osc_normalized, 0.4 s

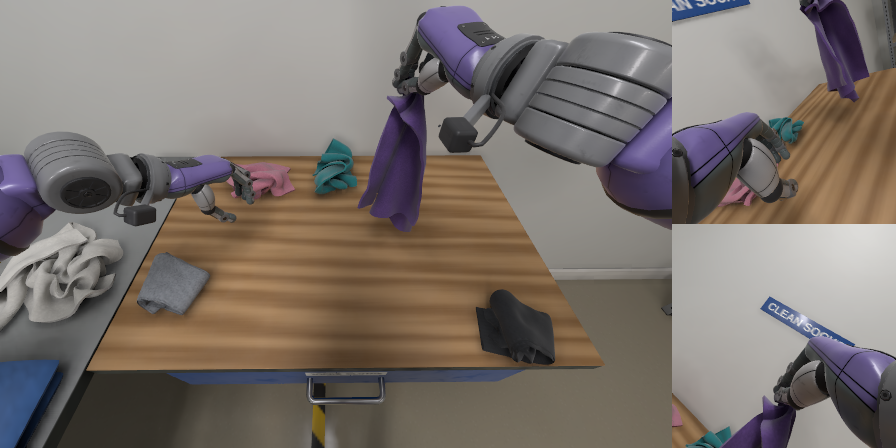R 545 -93 1150, 67 24 -71, 67 24 71, 0, tips 16 43 125, 21 50 126, 3 53 126, -12 44 120. L 503 177 950, 14 -22 -97, -81 54 -24, 31, tips 15 -25 124, 21 -69 125, 4 -72 125, -13 -73 122. Base. Head 0 50. Camera 166 0 1303, 64 0 -77, 0 -100 0

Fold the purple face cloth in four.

[0.099, 0.048, -0.021, 0.004, 0.003, -0.191, 1.00, 0.000, 0.000, 0.000, 0.000, 0.000, 0.000, 0.000, 0.000, 0.000, 0.000, 0.000, 0.000, -0.041, -0.069, 0.049, -0.258, -0.030, 0.300, 0.24, 0.000, 0.021, 0.004, 0.000, -0.019, 0.001, 0.001, -0.007, 0.003, 0.000, 0.000, 0.000, 0.000, 0.000, 0.000, 0.000, 0.000]
